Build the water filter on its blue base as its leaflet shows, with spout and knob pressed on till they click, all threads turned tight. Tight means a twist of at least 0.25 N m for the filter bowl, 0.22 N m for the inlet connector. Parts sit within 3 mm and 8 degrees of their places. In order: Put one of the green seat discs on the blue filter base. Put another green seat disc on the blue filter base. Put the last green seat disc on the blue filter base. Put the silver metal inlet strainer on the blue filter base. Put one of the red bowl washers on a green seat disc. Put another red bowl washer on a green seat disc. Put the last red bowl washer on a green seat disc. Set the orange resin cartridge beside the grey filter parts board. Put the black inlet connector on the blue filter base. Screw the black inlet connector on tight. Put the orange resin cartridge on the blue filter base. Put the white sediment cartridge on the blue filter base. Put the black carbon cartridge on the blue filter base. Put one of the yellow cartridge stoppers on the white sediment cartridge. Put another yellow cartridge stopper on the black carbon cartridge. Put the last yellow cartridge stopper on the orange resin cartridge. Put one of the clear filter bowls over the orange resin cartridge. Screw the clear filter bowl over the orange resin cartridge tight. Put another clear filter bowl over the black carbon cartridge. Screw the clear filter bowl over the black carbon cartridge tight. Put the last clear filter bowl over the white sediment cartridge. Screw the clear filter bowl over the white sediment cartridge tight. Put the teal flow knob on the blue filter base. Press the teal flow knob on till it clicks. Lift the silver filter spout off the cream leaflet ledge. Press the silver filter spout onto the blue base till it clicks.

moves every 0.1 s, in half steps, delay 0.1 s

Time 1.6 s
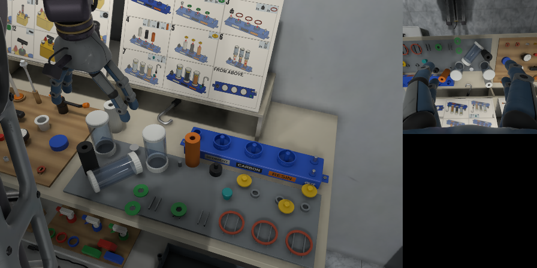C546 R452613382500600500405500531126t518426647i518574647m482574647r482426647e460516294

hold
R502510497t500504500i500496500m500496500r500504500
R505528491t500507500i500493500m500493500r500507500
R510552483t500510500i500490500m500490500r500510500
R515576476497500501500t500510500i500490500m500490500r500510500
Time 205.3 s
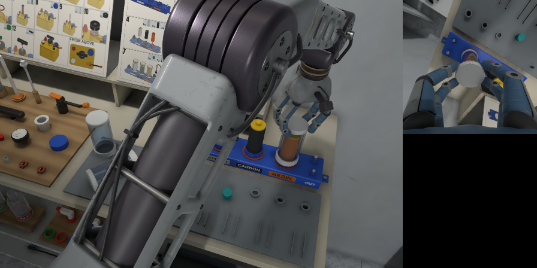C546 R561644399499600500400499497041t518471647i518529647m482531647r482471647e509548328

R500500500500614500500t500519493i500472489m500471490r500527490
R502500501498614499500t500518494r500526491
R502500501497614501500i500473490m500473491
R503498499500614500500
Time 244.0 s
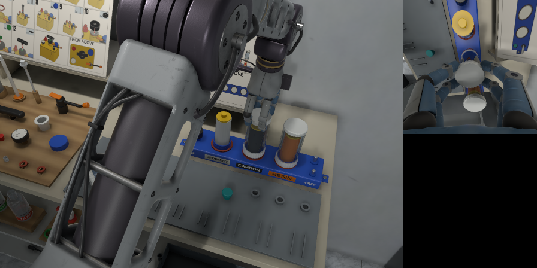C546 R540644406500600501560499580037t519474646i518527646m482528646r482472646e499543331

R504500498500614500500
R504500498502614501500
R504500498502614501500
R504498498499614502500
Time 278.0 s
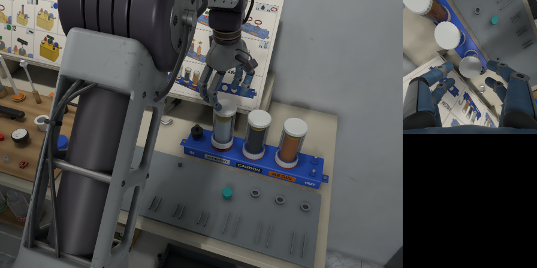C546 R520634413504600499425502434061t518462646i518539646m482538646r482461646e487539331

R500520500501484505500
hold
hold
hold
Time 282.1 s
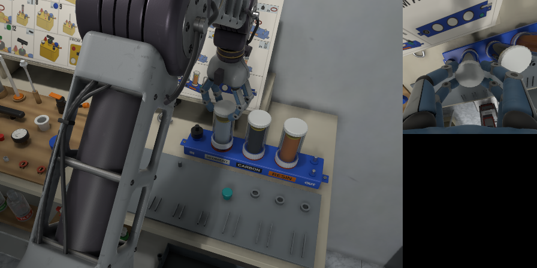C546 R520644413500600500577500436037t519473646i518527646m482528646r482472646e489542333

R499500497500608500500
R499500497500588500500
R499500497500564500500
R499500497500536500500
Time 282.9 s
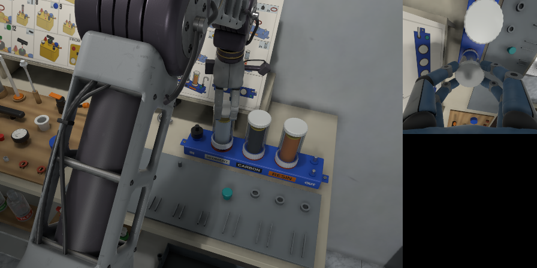C546 R520644413501600501494501400037t519473646i518527646m482528646r482472646e489541333

Rt500499500i500501500m500501500r500500501
R500500500500496500500r500499500
R500500500500496500500m500501500
R500500500500492500500t500499500i500500499m500501500
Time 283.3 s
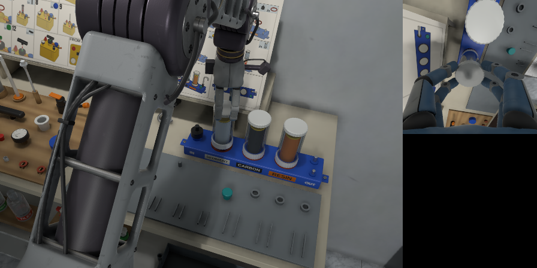C546 R520644413500600500497500400041t519471646i518529646m482529646r482469647e489542333

R500500500500474500500t500497500i500502500m500503500r500498500
R498500499500450500500t500493500i500507500m500507500r500494500
R500500500500420500500t499493500i500507500r500494500
R500500500500398500500t500496500i500505500m500504500r500496500
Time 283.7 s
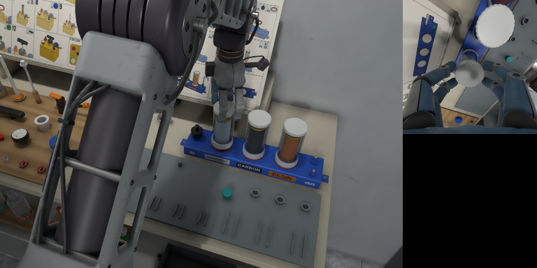C546 R520644413500600500524500403050t519466646i518532646m482534646r482466646e489542333

R500500500500388500500t500499500m500501500r500499500
R500500500500386500500
R500500500500386500500
R500500500500386500500
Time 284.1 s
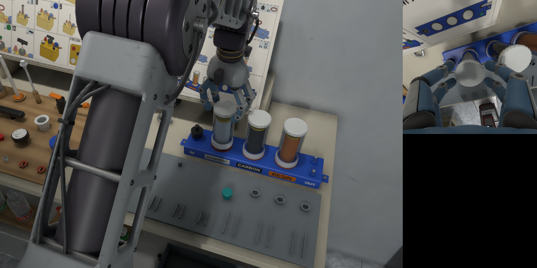C546 R520644413500600500589500454055t519464646i518535646m482536646r482464646e489542333

R500500500500386500500
R500500500500386500500
R500500500500386500500
R500500500500386500500
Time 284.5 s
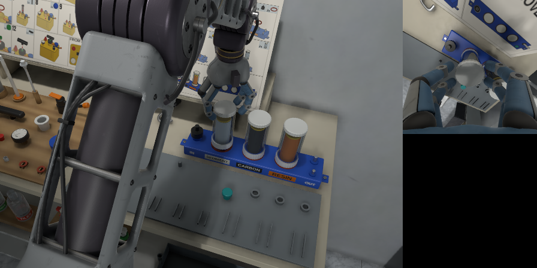C546 R520644413500600500593500538055t519464646i518536646m482536646r482464646e489542333

R500500500500386500500
R500500500500386500500
R500500500500386500500
R500500500500386500500
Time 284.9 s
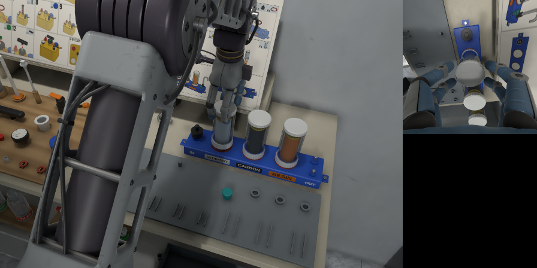C546 R520644413501600500521500598055t519464646i518536646m482536646r482464646e489542333

R500500500500386500500
R500500500500386500500
R500500500500386500500
R500500500500386500500
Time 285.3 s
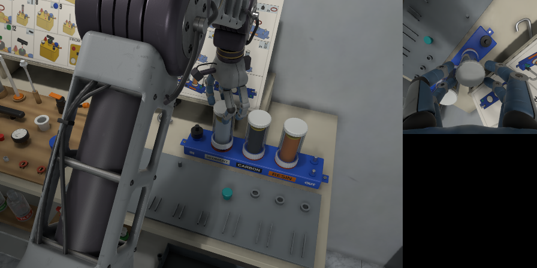C546 R520644413500600501448500585055t519464646i518536646m482536646r482464646e489542333

R500500500498386499500
R500500500498386499500
R500500500500386500500
R500500500500386500500
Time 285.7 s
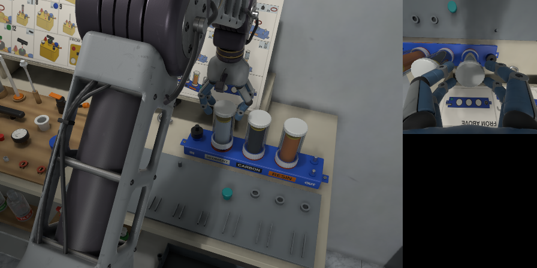C546 R520644413500600500400500505055t519464646i518536646m482536646r482464646e489542333

R500500500500386500500
R500500500500390500500
R500500500500410500500
R500500500500434500500
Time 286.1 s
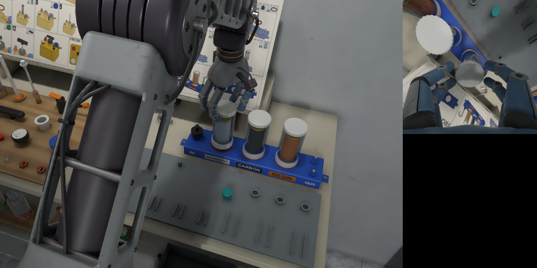C546 R520644413500600500426500432055t519464646i518536646m482536646r482464646e489542333

R500500500500464500500
hold
hold
R500500500500502500500t500501500i500499500m500499500r500502500
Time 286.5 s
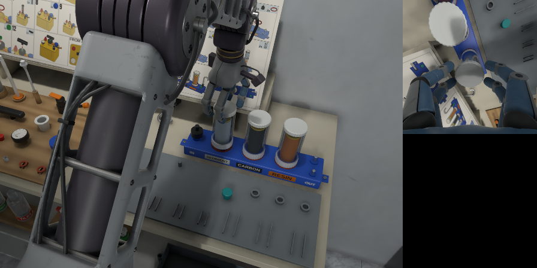C546 R520644413500600500438500421055t519464646i518536646m482536646r482464646e489542333

R500500500500504500500t500505500i500495500m500495500r500505500
R500500500500506500500
R500500500500510500500t500505500m500495500r500505500
R500500500500528500500t500505500i500496500m500496500r500505500
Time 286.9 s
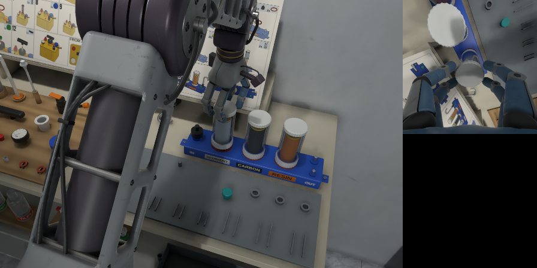C546 R520644413500600500434500424046t519469646i518531646m482531646r482468646e489542333

R500500500500550500500i500496500m500496500r500505500
R500500500500578500500t500505500i500496500m500496500r500499500
R500500500500602500500t500501500i500499500m500499500r500501500
R500502500500612500500t500507499i500490498m500489498r500511498
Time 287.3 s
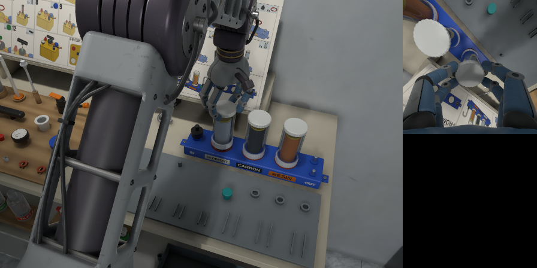C546 R520644413500600500408500461042t519471647i518529646m482530647r482470647e489542333

R500502500500614500500t500514496i500480494m500479494r500522494
R501500498500614500500t500519494i500473491m500472491r500528491
R501500498500614500500
R500500500500616500500
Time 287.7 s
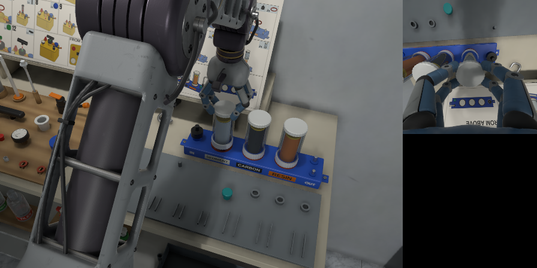C546 R520644413501600500416500554038t519474646i518528646m482528646r482473646e489542333

R500500500500616500500r500525491
R500500500500614500500
R501500498500614500500
R501500498500614500500
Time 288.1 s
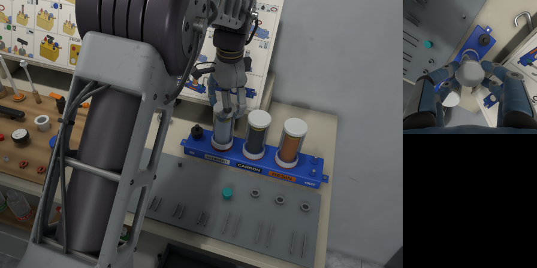C546 R520644413501600500487500599038t519474646i518528646m482528646r482473646e489542333

R501500498500614500500
R501500498500614500500
R501500498500614500500
R501500498500614500500
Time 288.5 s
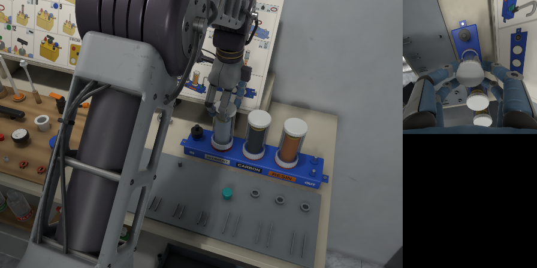C546 R520644413501600500559500581038t519474646i518528646m482528646r482473646e489542333

R501500498500614500500
R501500498500614500500
R501500498500614500500
R501500498500614500500
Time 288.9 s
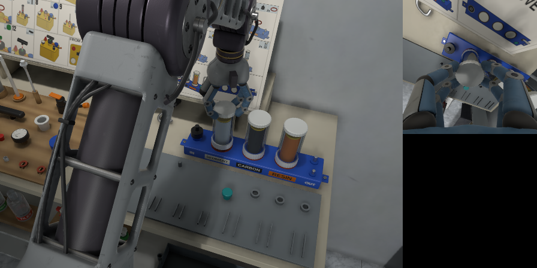C546 R520644413500600500600500508038t519474646i518528646m482528646r482473646e489542333

R501500498500614500500
R501500498500614500500
R501500498500614500500
R501500498500616500500
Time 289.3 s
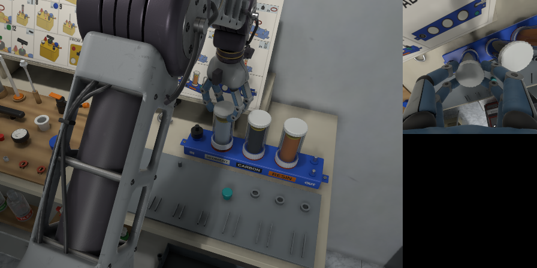C546 R520644413500600500571500430038t519474646i518527646m482528646r482473646e489542333

R501500498500612500500
R499500497500590500500
R499500497500564500500
R501500498500534500500
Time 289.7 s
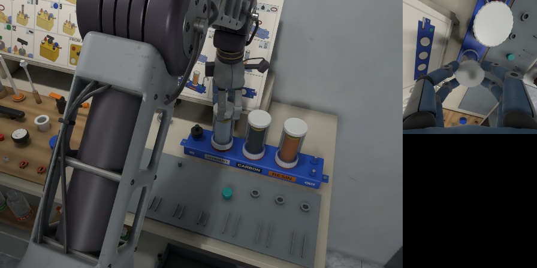C546 R520644413500600500500500400037t519473646i518527646m482528646r482472646e489542333

R501500498500512500500
hold
hold
R499500497500498500500t499513496i501481494m501480494r501520494
R499500497500496500500t500504499i500493499m500493499r500507499
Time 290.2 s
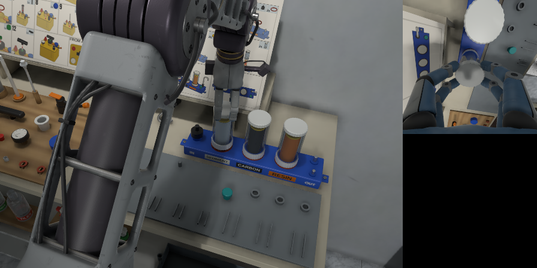C546 R520644413500600501494501400037t519473646i518527646m482528646r482472646e489542333

Rt500499500i500501500m500501500r500500501
R500500500500496500500r500500499
R500500500500496500500i500501500m500501500r500500499
R500500500498492499500t500500499i500501500m500501500
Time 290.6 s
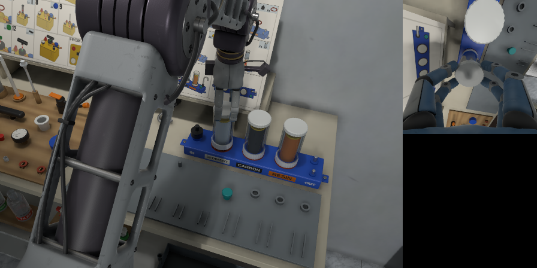C546 R520644413500600501496501400042t519471647i518529646m482529647r482470647e489542333

R500500500500474500500t500498500i500503500m500503500r500498500
R500500500500450500500t499493500i500507500m500507500r500495500
R501500498500420500500t499492500m500508500r500494500
R500500500500396500500t499495500m500504500r500496500
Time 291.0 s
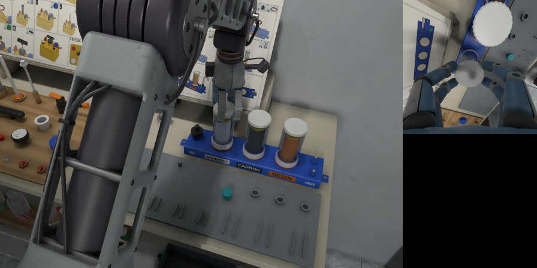C546 R520644413501600500524500403050t519467646i518533646m482533647r482466646e489542333

R500500500500388500500t500499500r500499500
R500500500500386500500
R500500500500386500500
R500500500500386500500
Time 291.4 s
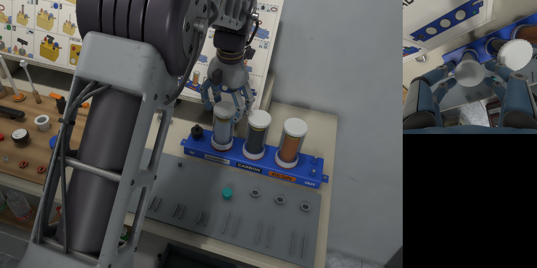C546 R520644413500600500589500454055t519464646i518536646m482536647r482464646e489542333

R500500500500386500500
R500500500500386500500
R500500500500386500500
R500500500500386500500
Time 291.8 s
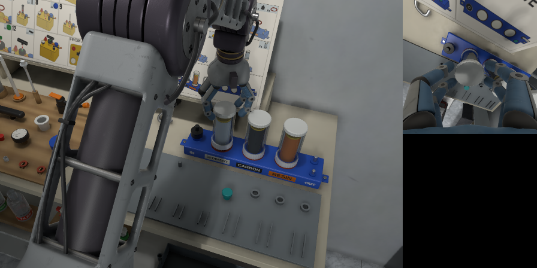C546 R520644413501600500593499538055t519464646i518536646m482536647r482464646e489542333

R500500500500386500500
R500500500500386500500
R500500500500386500500
R500500500500386500500
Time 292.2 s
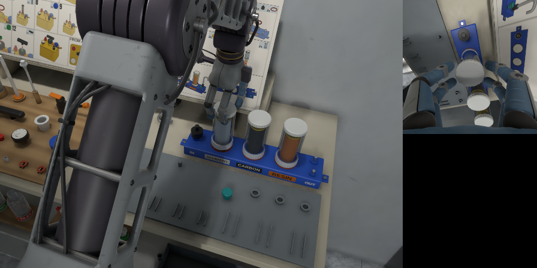C546 R520644413500600500541499591055t519464646i518536646m482536647r482464646e489542333

R500500500500386500500
R500500500500386500500
R500500500500386500500
R500500500498386499500
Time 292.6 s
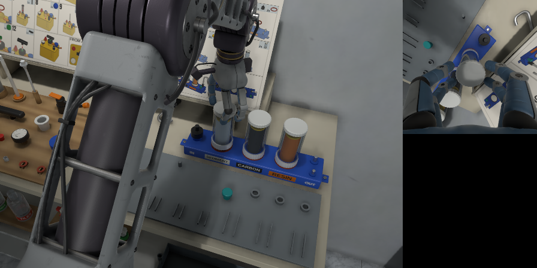C546 R520644413500600501448500585055t519464646i518536646m482536647r482464646e489542333

R500500500498386499500
R499500502500386500500
R500500500500386500500
R500500500500386500500
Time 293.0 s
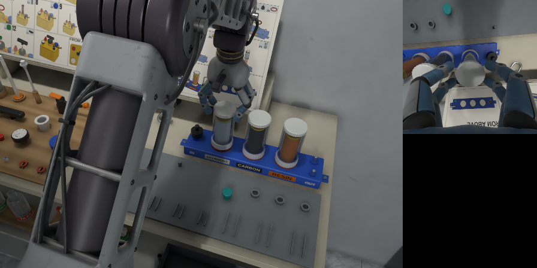C546 R520644413500600500401500515055t519464646i518536646m482536647r482464646e489542333

R500500500500386500500
R500500500500390500500
R500500500500410500500
R500500500500434500500
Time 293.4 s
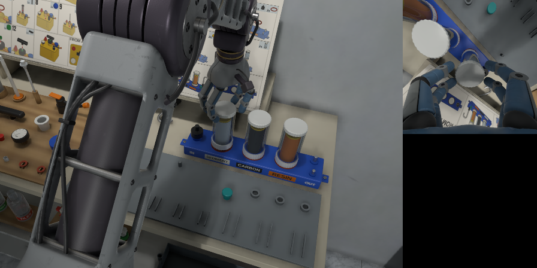C546 R520644413500600500422500437055t519464646i518536646m482536647r482464646e489542333

R500500500500464500500
hold
hold
R500500500500502500500t500502500i500499500m500498500r500502500
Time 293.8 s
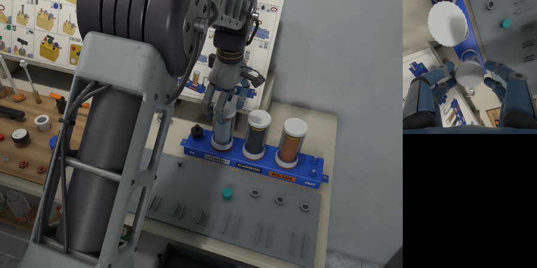C546 R520644413500600500438500421055t519464646i518536646m482536647r482464646e489542333

R500500500500504500500t500505500i500495500m500495500r500505500
R500500500500506500500
R500500500500510500500t500505500i500495500m500495500r500505500
R500500500500528500500t500505500i500495500m500495500r500505500
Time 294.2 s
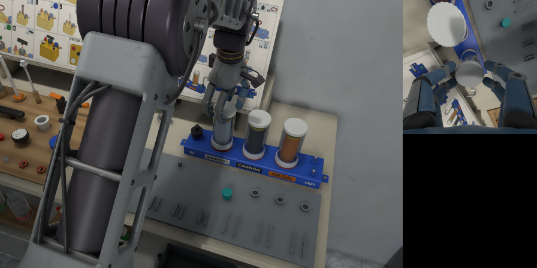C546 R520644413500600500436500423048t519468646i518533646m482533647r482468646e489542333

R500500500500550500500t500505500i500496500m500495500r500505500
R500500500500578500500t499500500i500495500m500495500r500499500
R500500500500602500500t500503499i500496499m500495499r500505499
R500500500500612500500t500510497i500486496m500485496r500515496
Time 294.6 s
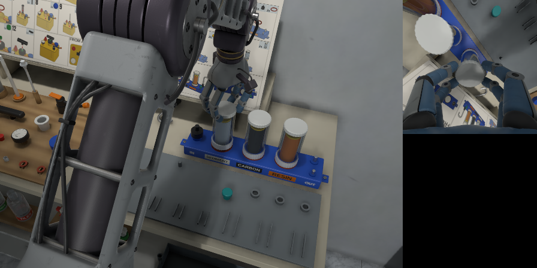C546 R520644413500600500412500452042t519471647i518529647m482530647r482470647e489542333

R500500500500614500500t500518495i500477493m500475492r500525492
R500500500500614500500t500519494i500474491m500473490r500527491
R500500500500614500500
R501500498500614500500
